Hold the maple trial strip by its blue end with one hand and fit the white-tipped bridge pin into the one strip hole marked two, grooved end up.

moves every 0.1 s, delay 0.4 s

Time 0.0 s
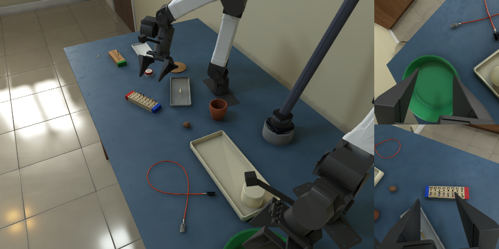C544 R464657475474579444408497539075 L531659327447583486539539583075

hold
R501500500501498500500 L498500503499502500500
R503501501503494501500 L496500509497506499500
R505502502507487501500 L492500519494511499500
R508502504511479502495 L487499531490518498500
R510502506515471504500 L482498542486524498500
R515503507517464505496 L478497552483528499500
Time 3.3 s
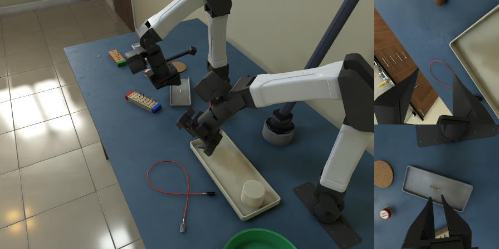C544 R490670487520594527557511419017 L499661405440580504570555455075

R494513508512456490500
R493512507511459490500
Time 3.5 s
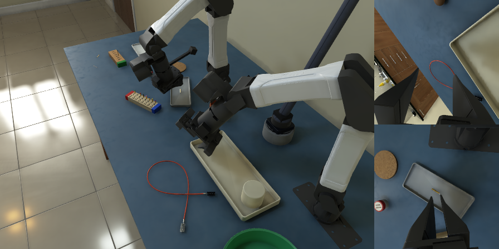C544 R492671488517592535573511433017 L499661405440580504570555455075

R492511506510465491500
R492509505509470493500
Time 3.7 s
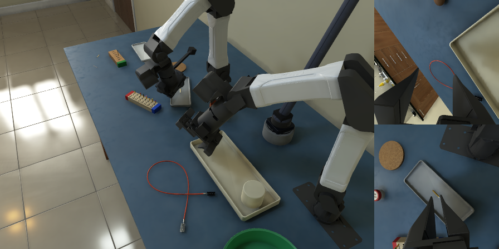C544 R492673489513589543587510451017 L499661405440580504570555455075

R492507503507477495500
R493506502506482496500
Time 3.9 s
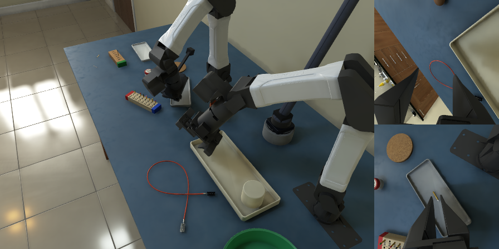C544 R493675490508587549595507471017 L499661405440580504570555455075

hold
R495503502503491499500
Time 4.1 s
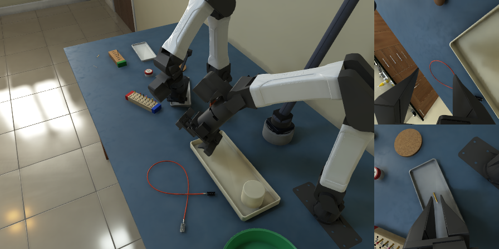C544 R493676490504584554599504487017 L499661405440580504570555455075

hold
hold
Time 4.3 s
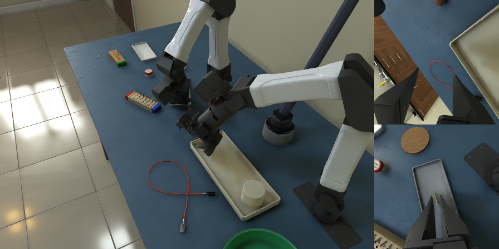C544 R492677491501582557600501497017 L499661405440580504570555455075

R498502501502497500500
R500506498500499500500
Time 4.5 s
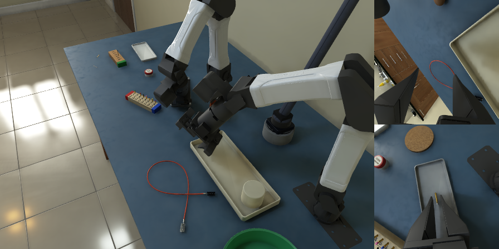C544 R492678491499581558600500502017 L499661405440580504570555455075

R503510496500501499500
R503514495
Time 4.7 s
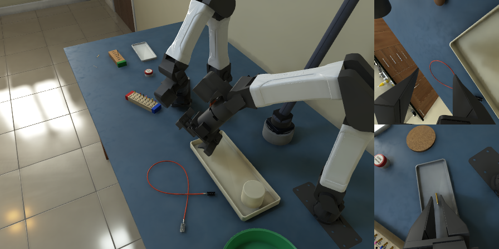C544 R492678491498581558600499504017 L499661405440580504570555455075

R503515495500500499500
R501514496500499500500
R500512497499498501500
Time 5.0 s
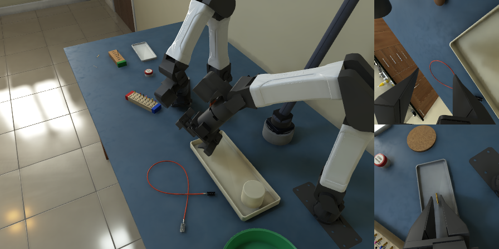C544 R491678491498581558600499504017 L499661405440580504570555455075

R500511497
R500511496497500500500
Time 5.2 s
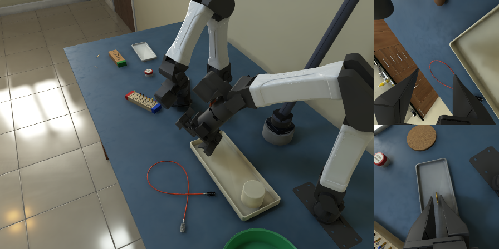C544 R491679490498581559600499505017 L499661405440580504570555455075

R500510495497500500500
hold
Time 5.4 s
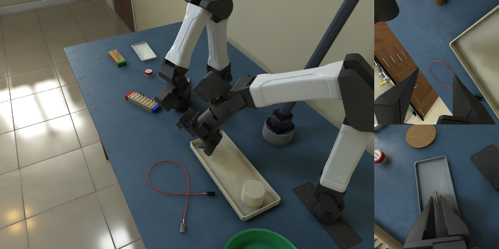C544 R492681490498581559600498505017 L499661405440580504570555455075

R500510495497500500483
hold
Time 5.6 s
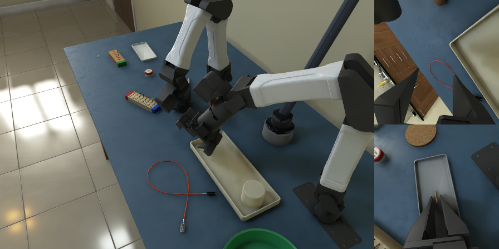C544 R492682490497581559600499506017 L499661405440580504570555455075

hold
hold
